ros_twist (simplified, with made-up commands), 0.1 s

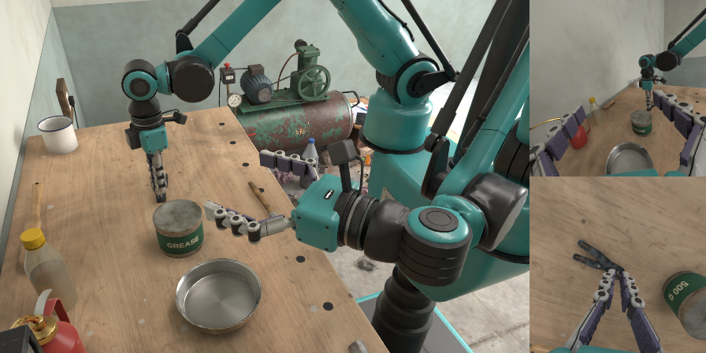R 617 -246 47, 0 0 -100, -21 98 0, 10. L 532 120 291, 61 -79 -7, -79 -62 5, 116. Camera 649 543 619, -28 -76 -59, -94 35 1

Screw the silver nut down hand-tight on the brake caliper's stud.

right_twist: {linear: {x: -0.006, y: -0.004, z: -0.001}, angular: {x: -0.02, y: 0.02, z: -1.98}}
right_gripper: {position: 0.008}
left_twist: {linear: {x: 0.000, y: 0.000, z: 0.000}, angular: {x: 0.00, y: 0.00, z: 0.00}}
left_gripper: {position: 0.116}
